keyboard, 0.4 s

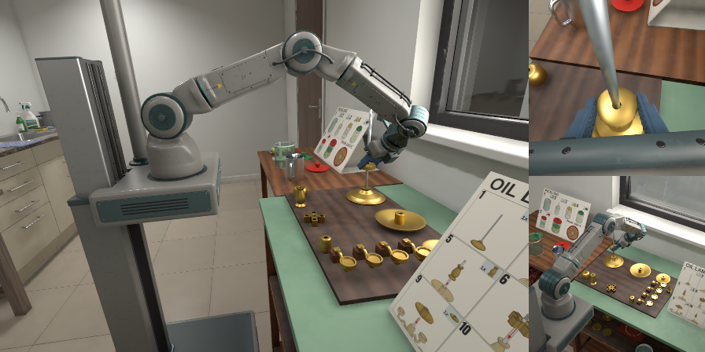R 337 284 895, -26 71 65, 93 0 38, 49. Base. Camera 422, -2 32 95, 100 6 0

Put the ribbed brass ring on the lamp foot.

> f55 s1 x10
